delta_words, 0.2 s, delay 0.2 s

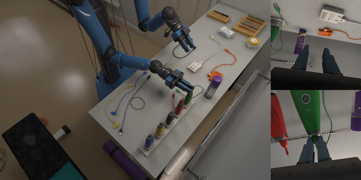R 239 746 498, 72 0 -69, 69 1 72, 14. L 277 727 769, 55 65 -53, 69 0 72, 36. Camera 900, -4 83 56, 100 4 0

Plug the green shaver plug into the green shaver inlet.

R down 13 tipaway 1 tipleft 1 close 14 L right 0
